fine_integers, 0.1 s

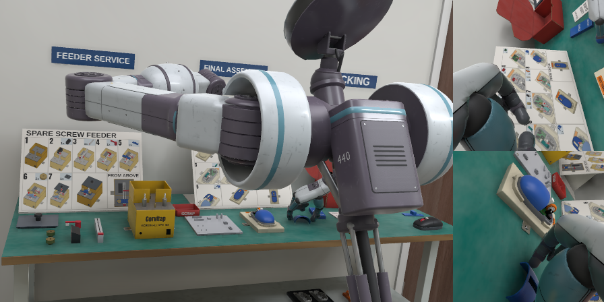R 667 -333 20, 40 -13 -91, 31 95 0, 42, tips 21 15 153, 21 101 154, 9 54 93. L 787 -15 276, 40 12 -91, -32 95 -2, 3, tips 24 -42 133, 26 -75 135, 9 -54 92. Base. Camera -741 604 563, 90 -39 -19, -38 -92 9
66697,-33339,1989,4285,26785,-998,4248,2098,1496,15329,2136,10136,15409,889,5433,9284,78682,-1478,27560,-4426,26729,751,292,2376,-4152,13333,2649,-7532,13538,895,-5435,9227,0,0,0

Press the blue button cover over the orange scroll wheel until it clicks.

66747,-33383,1987,4277,26791,-990,3959,2124,1798,15330,2155,9723,15502,890,5434,9295,78712,-1485,27593,-4426,26729,752,307,2380,-4161,13333,2635,-7529,13530,894,-5452,9209,8,-5,-1
